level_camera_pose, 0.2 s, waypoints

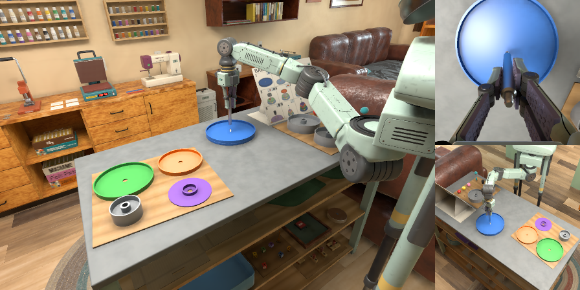R 33 370 1045, 0 100 0, 78 0 62, 14. Base. Camera 521, -3 48 87, 100 6 0
R508592511500600500578500562014 B500500500

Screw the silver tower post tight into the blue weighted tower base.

R509597511500600500578500562000
